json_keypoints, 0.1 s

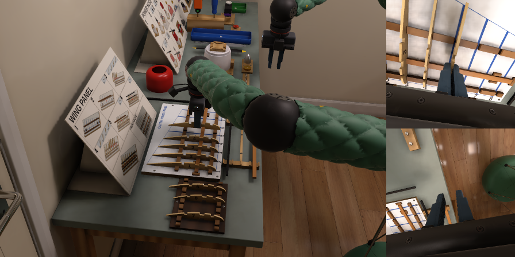R 658 -260 168, 0 1 -100, -98 -21 0, 21. L 858 14 44, 0 0 -100, 20 -98 0, 3. Camera 536 1076 878, 24 -75 -61, -95 -32 2
{"right": {"points": [658.2, -260.7, 287.6, 678.3, -255.5, 167.6, 638.4, -263.9, 167.5]}, "left": {"points": [858.2, 14.5, 163.8, 860.6, 3.1, 43.8, 855.9, 25.4, 43.8]}}

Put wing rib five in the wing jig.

{"right": {"points": [658.2, -260.7, 287.5, 678.3, -255.5, 167.6, 638.3, -263.8, 167.5]}, "left": {"points": [857.7, 14.6, 157.2, 860.2, 4.3, 37.2, 856.1, 23.9, 37.1]}}
